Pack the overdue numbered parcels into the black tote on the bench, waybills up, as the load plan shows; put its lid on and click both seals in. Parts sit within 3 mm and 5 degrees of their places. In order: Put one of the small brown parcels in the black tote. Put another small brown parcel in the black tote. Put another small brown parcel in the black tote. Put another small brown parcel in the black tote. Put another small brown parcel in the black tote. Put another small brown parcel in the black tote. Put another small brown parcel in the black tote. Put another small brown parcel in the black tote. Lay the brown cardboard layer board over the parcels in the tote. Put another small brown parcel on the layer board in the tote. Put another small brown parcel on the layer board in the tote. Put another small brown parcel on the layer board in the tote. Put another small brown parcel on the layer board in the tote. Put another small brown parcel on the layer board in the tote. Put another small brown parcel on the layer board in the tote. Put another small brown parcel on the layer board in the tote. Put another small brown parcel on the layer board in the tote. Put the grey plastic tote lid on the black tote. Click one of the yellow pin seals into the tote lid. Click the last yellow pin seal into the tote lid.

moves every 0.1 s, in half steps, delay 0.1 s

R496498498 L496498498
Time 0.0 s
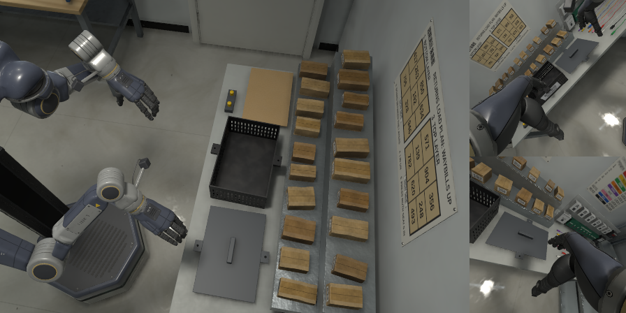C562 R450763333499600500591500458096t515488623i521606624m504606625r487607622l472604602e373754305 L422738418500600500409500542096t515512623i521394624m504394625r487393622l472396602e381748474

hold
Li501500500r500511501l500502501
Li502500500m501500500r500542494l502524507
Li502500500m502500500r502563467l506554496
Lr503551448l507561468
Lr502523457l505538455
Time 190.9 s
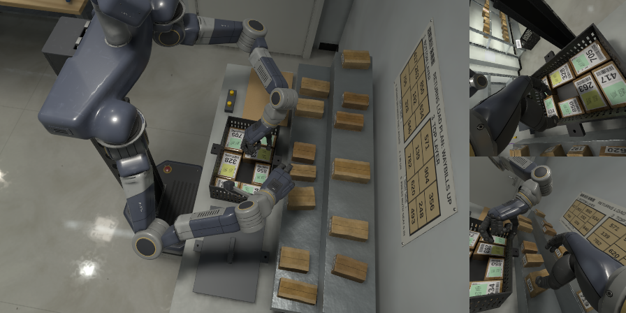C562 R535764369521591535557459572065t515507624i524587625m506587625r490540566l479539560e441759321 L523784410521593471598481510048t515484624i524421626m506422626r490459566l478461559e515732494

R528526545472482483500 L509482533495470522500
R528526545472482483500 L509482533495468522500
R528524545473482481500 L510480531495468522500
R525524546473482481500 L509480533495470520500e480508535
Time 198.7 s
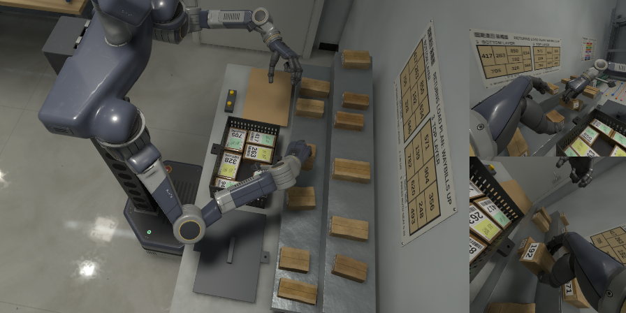C562 R557782397536592517521474594044t515517624i524576625m506577625r490543556l478542551e467754330 L542748456495565424423545545077t515499624i524407626m507407626r490459566l478461559e457750535

R496478505531506518500 L499494478496492500500
R497478503531508518500 L499494478496492500500
R495478502531508518500 L499494478496494500500
R495478502531506518500 L499496478496494500500
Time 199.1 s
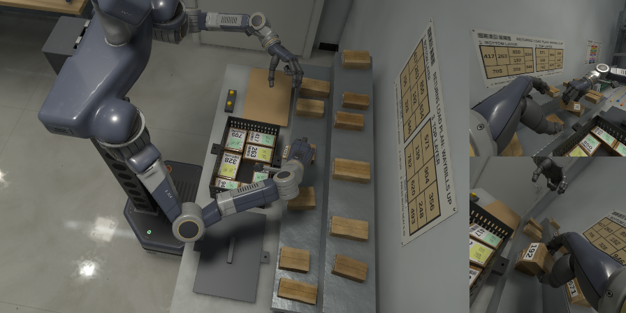C562 R556777399525589537531456585044t514517624i524576625m506577625r490543556l478542551e466756332 L543747451499563422420546538077t515499624i524407626m507407626r490459566l478461559e456751534

R494478504531506518500e498506505 L499496478496494500500
R494478504531506518500 L498494479496492500500
R495478502531506518500 L498494479496492500500
R494480504531506518500 L498494479496494500500
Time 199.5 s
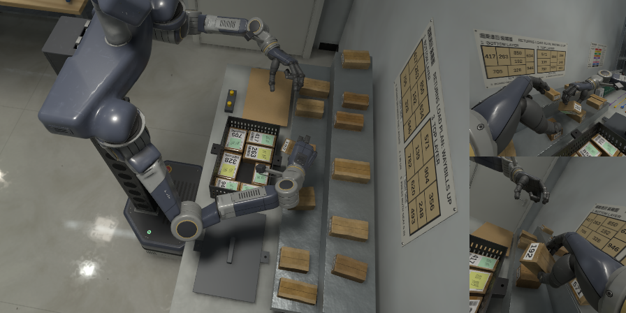C562 R555772400515581557542443571044t514517624i524576625m506577625r490543556l478542551e465758334 L543746447503560420418547533077t515499624i524407626m507407626r490459566l478461559e457753533

R494480504529506518500 L499496478496494500500e507496503
R494480504529506518500 L499496478496492500500
R493480506531506518500 L499494478496492500500
R493480506531506518500 L498494479496494500500
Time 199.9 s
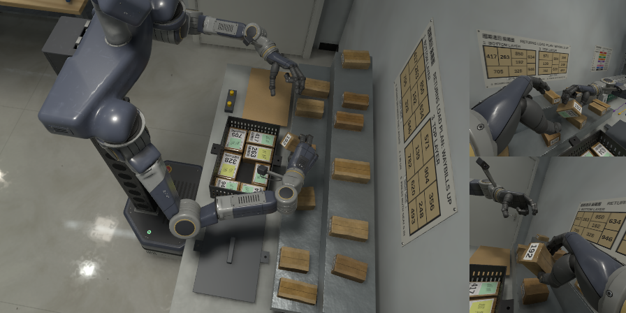C562 R554767402507568573553435554044t514517624i524576625m506577625r490543556l478542551e463761336 L544745442507557418416548527077t515499624i524407626m507407626r490459566l478461559e457752533

R494480504531506518500 L498494479496494500500
R494480504531508518500 L499496478496492500500
R491482505531508518500 L499496478496492500500
R491480505531506518500e484514512 L498494479496492500500
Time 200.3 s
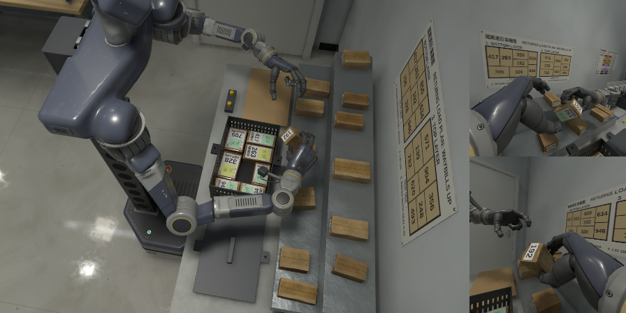C562 R553762404503549587565433536044t514517624i524576625m506577625r490543556l478542551e460765340 L544744437511554417415548521077t515499624i524407626m507407626r490459566l478461559e459752533

R493480506531506518500 L498494479496494500500
R493480506531506518500 L499494478496494498500e515502496
R493482506531506518500 L499496478496494500500e514510489
R492480507532506517500 L497496477496494500500e506524476
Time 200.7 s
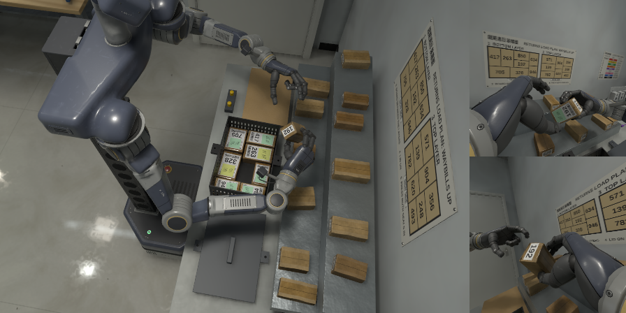C562 R551757405502528596576437517044t514517624i524576625m506577625r490543556l478542551e456769344 L545743433515552416414549515077t515499624i524407626m507407626r490459566l478461559e461751533

R492480507532508517500 L498494479496492500500e500536465
R490482507529506518500t502515498m501493499 L499494482496492500500
R490484507526504516500 L498496484
R494490504517504510500 L499498488498496499500
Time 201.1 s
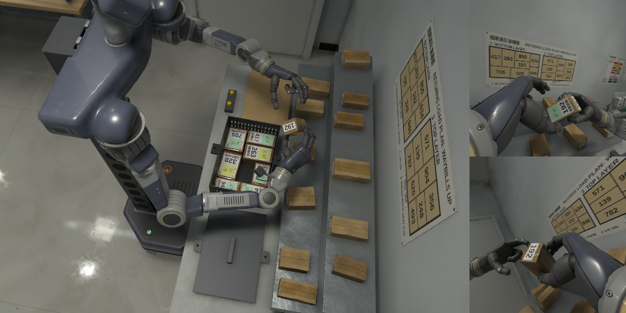C562 R550753407504505600584446499045t514517624i524576625m506577625r490543556l478542551e451773349 L545742428519549415413549508077t515499624i524407626m507407626r490459566l478461559e461758527

R497494503 L499498493
R497496501502500501500
hold
hold
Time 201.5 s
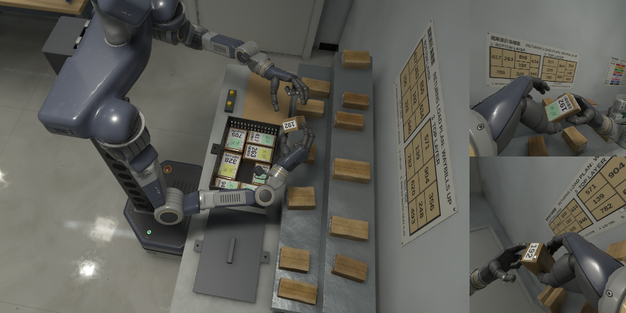C562 R550751408506497600587451494045t514517624i524576625m507577625r490543556l478542551e449774351 L546742426521548415413549506077t515499624i524407626m507407626r490459566l478461559e461762523

L503514469499500497500t500490500i500507500m500508500
Rt502514498i499493499m499494498 L510528443500500496500t500487500i500511500m500512500
Rt502513498 L508524447t500487500i500511500m500512500
Ri499494499 L503514469t500489500i500511500m500512500
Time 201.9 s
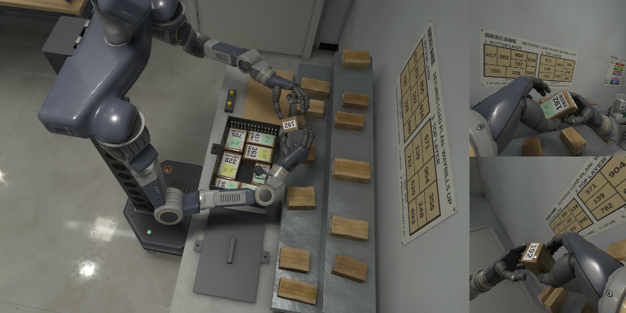C562 R550751408506497600587451494045t515517624i523576625m507576625r490543556l478542551e449774351 L547746419521547415414551507058t515489624i524415626m507416626r490459566l478461559e463766517

Rm500495499 Lt500490500i500512500m500511500
Lt500499500i500501500m500502499
Lt500495499i499500499m500502498r500500498l501500498
R498498499 Lt500490498i499501499m500503498r500500497
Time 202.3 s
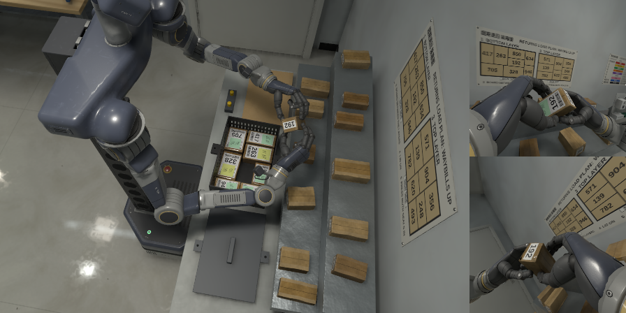C562 R550751408506498600587451494045t515516624i523576625m506576625r490543556l478542551e449774351 L548747417522547415414551506047t515484625i524422626m507422626r490459566l478461559e463768513

Lt500491499i499503499l501500497
Lt501490499i500507500m499508499r500500497
Lr500500497l501500498
Ll500500498
Lt500489498r500500497l500500498
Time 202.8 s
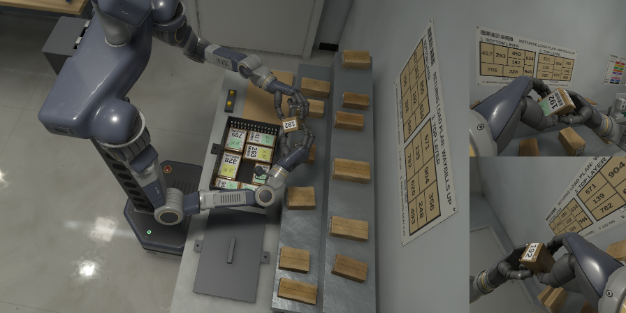C562 R550751407506497600587451494045t515516624i523576625m506576625r490543556l478542551e449774351 L548747416522547415414551506045t515483624i524422626m506423625r490460562l479461556e463768513

hold
Rt501509499i500496500m500496500 Li499505499r500499497l500499498
Rt500503500i500499500m500499500
Rt500499500i500501500m500501500
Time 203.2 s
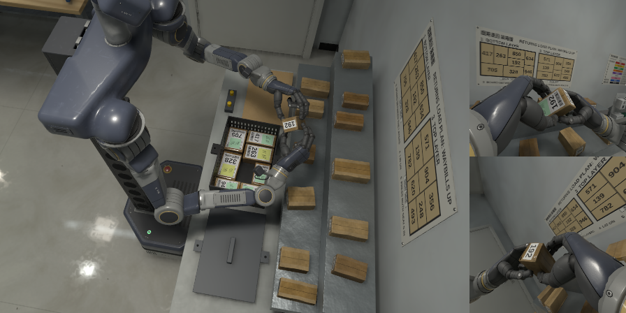C562 R550751408506497600587451494045t515516624i523576625m506577625r490543556l478542551e449774351 L548747416522547415414551506045t515483624i524423626m506423625r491459558l479460553e463768513

Rt500498500i500502500m500502500 Lr499499498l500499498
Rt500497500i500503500m500504500
Rt500496500i500504500m500505500
Rt500492500i500508500m500508500r500498504l500498504
Rt500494500i500507500m500507500r500499504l500499503
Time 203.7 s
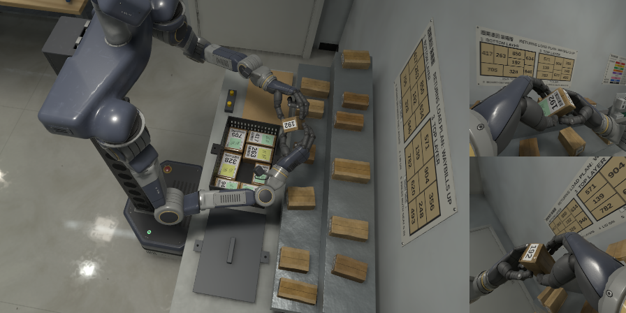C562 R550751407506497600587451494053t515512624i523580625m506581625r490543556l478542551e449774351 L548747417522547415414551506045t515483624i523423625m506423625r490458556l478459551e463768513

Ri500505500r500498507l501498506
Rr500500504l501500503
R497500497r500500503l500500503
R501506478r500500502l500500502
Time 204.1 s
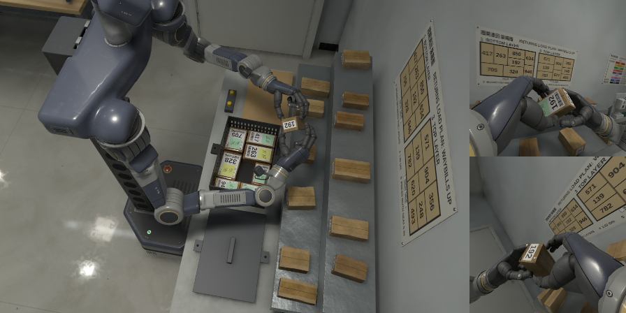C562 R550751407506497600587451494065t515506624i523587625m507587625r490541562l479540556e449774351 L548747417522547415414551506045t515483624i523423625m506423625r490458556l478459551e463768513

R503514455r500500502
R505520434 L497498501
R504522423498500499500r500499501l500500501 L495498502
R486510424487502499500r500499501e491490467 L478510495514498504500
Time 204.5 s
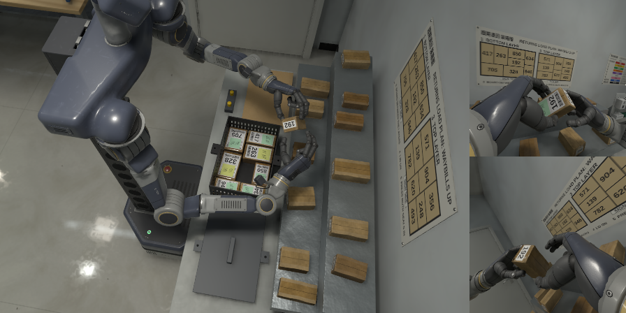C562 R551754399506497600587451494066t515506624i523587625m507587625r490541565l478540558e449774349 L548747417522547415414551506045t515483624i523423625m506423625r490458556l478459551e463768513

R465496427474502499500r500499501 L464526488527496508500
R449488429467502501500 L455532482533496510500
R445486432463502499500 L454534480534496511500
R446484434463502499500 L458536481534496511500
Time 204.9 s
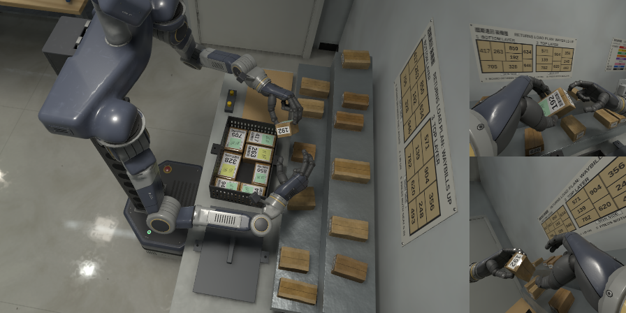C562 R545755382508513599587450500066t515506624i523587625m507587625r490540566l478540559e444772342 L542752415521562424412545512045t515483624i523423625m506423625r490458556l478459551e460772507

R450484436463502499500 L460538482534496511500e529502480
R450486436463502499500 L460538482534496511500
R447486437463502499500l501499501e471482461 L458536481534496511500
R445484436463502499500e470478458 L456536480534496511500
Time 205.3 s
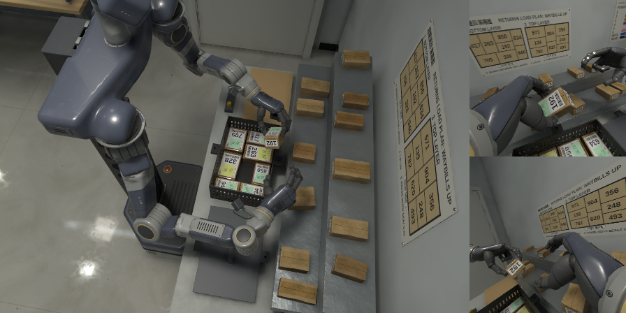C562 R534753367510540591586451512066t515506624i523587625m507587625r490540566l478540559e437771336 L533761411517581443408533519045t515483624i523423625m506423625r490458556l478459551e465774501

R445484436463502499500 L456536480534496511500
R447486437463502499500 L458538481536496512500
R451486443465502500500 L460538482534494511500
R469490466478500499500 L461538480534494513500
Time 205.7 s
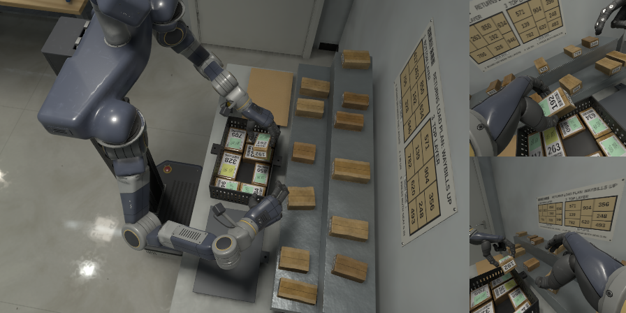C562 R523751352513564576586455523066t515506624i523587625m507587625r490540566l479539560e430766329 L523770407510594467405519523045t515483624i523423625m506423625r490458556l478459551e477771494

L459540479534496513500
R499500502500500500500 L462544483531498509500e541482453
L468550488525498507500e523490464
R498498504 L477560492517498506500e498502484
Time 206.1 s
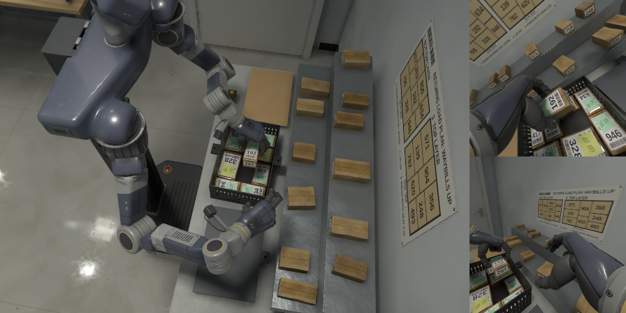C562 R519751347513570570586457527066t515506624i523587625m507587625r490540566l479539560e429765326 L515780404503600491403505522045t515483624i523423625m506423625r490458556l478459551e488768484

L486570496509498504500e479512502
L493574501504500502500
L497570503
L497546501
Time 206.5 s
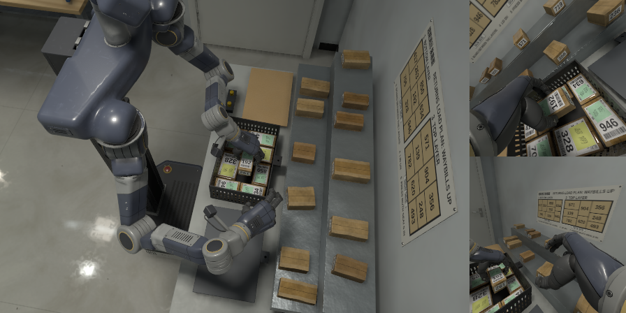C562 R519751347513570570586457527066t515506624i523587625m507587625r490540566l479539560e429765326 L512795403500600500402500521045t515483624i523423625m506423625r490458556l478459551e485770483

L497522501
L499506502500500500500
hold
hold
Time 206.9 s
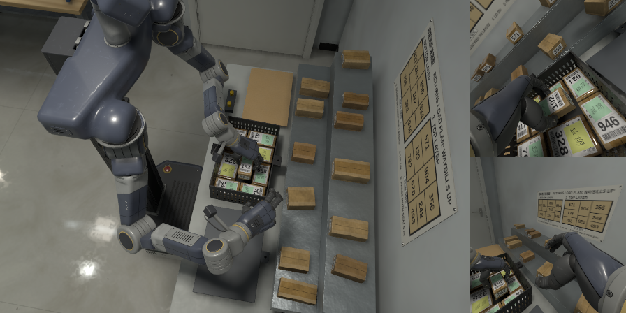C562 R519751347513570570586457527066t515506624i523587625m507587625r490540566l479539560e429765326 L512801402500600500402500522045t515483624i523423625m506423625r490458556l478459551e481772484

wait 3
R498498505 L500498504
hold
L498498504
hold
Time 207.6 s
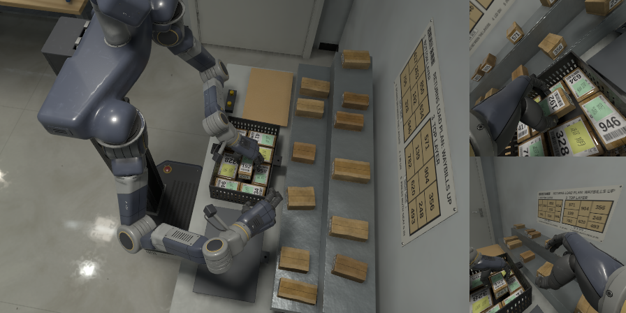C562 R519750348513570570586457527066t515506624i523587625m507587625r490540566l479539560e429765327 L512801403500600500402500522045t515483624i523423625m506423625r490458556l478459551e481771485

hold
L497502501503502499500t499487498i500506499r500499500l500499500
L496508500504504500500t499486498
L497522501504502500500m500508498
L498538504t501485498e493504506
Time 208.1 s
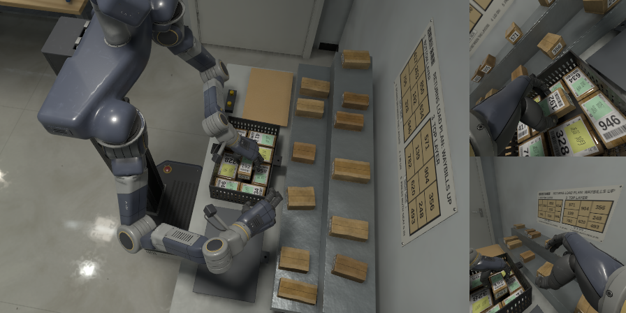C562 R519750348513570570586457527066t515506624i523587625m507587625r490540566l479539560e429765327 L512802403500600502403499523045t514483624i524423625m506423625r490458556l478458551e481771484

L497546503e490504509
L497544503
L499530502
L499516502
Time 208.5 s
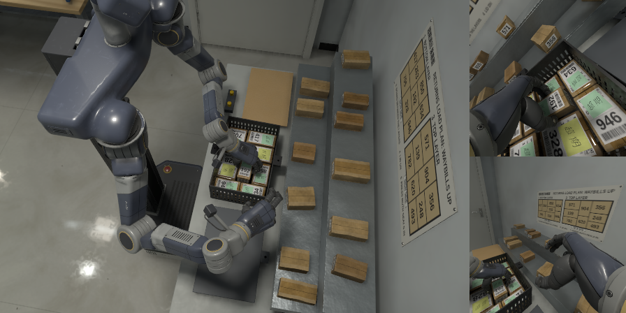C562 R519750348513570570586457527066t515506624i523587625m507587625r490540566l479539560e429765327 L512811403500600503403499523044t514483624i524423625m506423625r490457556l478458551e479772485

hold
hold
hold
L500498500500498500500
